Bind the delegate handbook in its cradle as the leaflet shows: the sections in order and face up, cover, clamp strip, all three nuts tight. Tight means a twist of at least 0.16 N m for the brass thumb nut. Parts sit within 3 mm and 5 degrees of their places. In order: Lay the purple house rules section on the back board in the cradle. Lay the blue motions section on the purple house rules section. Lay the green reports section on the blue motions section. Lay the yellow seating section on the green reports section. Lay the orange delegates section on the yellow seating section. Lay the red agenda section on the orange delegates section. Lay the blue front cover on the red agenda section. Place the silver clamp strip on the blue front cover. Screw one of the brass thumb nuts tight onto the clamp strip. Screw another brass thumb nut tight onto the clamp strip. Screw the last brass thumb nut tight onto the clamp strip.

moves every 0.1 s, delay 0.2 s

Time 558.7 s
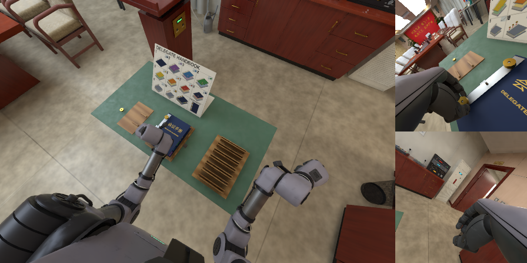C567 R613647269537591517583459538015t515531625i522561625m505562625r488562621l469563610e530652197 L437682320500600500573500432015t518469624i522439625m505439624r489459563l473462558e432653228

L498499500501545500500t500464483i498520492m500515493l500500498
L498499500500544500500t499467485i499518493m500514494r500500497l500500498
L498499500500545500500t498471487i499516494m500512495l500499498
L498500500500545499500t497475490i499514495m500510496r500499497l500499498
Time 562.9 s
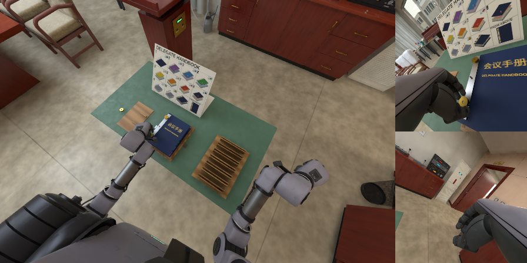C567 R613647269537591517583459538015t515531625i522561625m505562625r488562621l469563610e530652197 L437682319500600500514500401021t515471625i522435625m505435626r489460566l473462559e405646222

L500502500500516500500t502482494i499508497m500507496r500500498l500500499
L499501499500520500500t504467487i499515495m500513493r500500497l500500497
L500500499500520500500t503467486i499515494m500513493r500500497
L500500500500520500500t503466484i499518493m500514493r500500497l500500498
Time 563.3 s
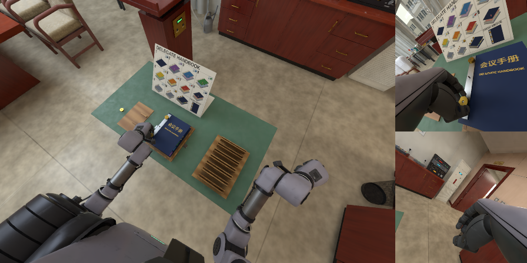C567 R613647269537591517583459538015t515531625i522561625m505562625r488562621l469563610e530652197 L437682319500600500500500400016t516470624i522437625m505440625r489460565l473462559e401644222

L501500500500520499500t502464483i498519492m500516492r500500497l500500498
L501499500500521499500t502461480i498522491m500517491r500500497l500500498
L501499500500520499500t501461479m500518491r500500497l500500498
L502499500500513500500t500461479r500499497l500499498
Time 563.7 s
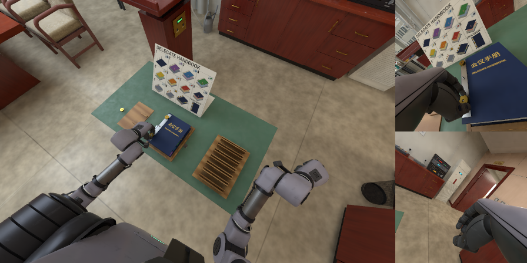C567 R613647269537591517583459538015t515531625i522561625m505562625r488562621l469563610e530652197 L436682319500600500471500404014t519467624i522437625m505440624r489460561l473462556e387636226

Lt499461479i498523490m500517491r500499497l500499498
hold
Lt498462480i498522491r500499498l500499498
L502500500500502499500t498463481m500516492
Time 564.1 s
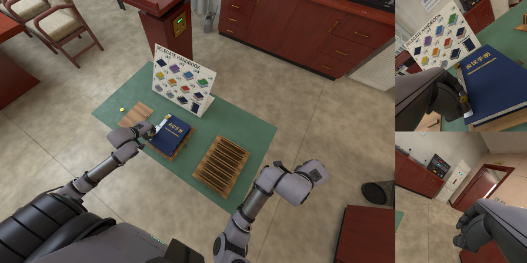C567 R613647269537591517583459538015t515531625i522561625m505562625r488562621l469563610e530652197 L436682319500600500458500409014t519467624i522437625m505440624r488459557l473461553e380629230

L502500500500509500500
L501500500500516500500t498464482r500499500l500499499
L502500500500519500500
L501500500499519499500
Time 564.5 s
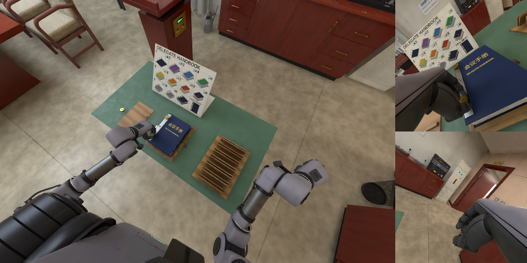C567 R613647269537591517583459538015t515531625i522561625m505562625r488562621l469563610e530652197 L436682319500600501451500413014t519467624i522437625m505440625r488458556l472461551e378628231

L501500500499513499500t497465482i498521492m500515492
hold
hold
hold
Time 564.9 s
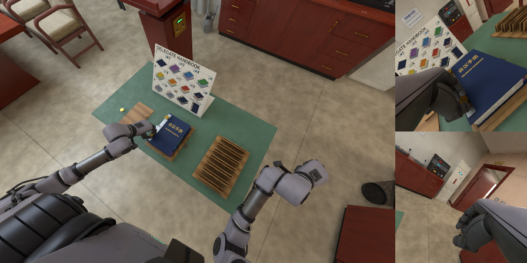C567 R613647269537591517583459538015t515531625i522561625m505562625r488562621l469563610e530652197 L436682319500600500434500425014t518467624i522437625m505440625r488457556l472460551e371619238

L501500500500509500500
L501500500500517500500
L501500500500521500500
L501500499500521500500
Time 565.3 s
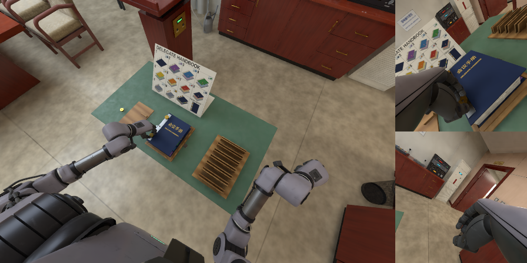C567 R613647269537591517583459538015t515531625i522561625m505562625r488562621l469563610e530652197 L437682319500600500428500430014t516468624i522437625m505440625r488457556l472460551e370617239

L501500499500521500500t498464483
L501500499500521500500
L501499499500521500500
L501499499499520500500
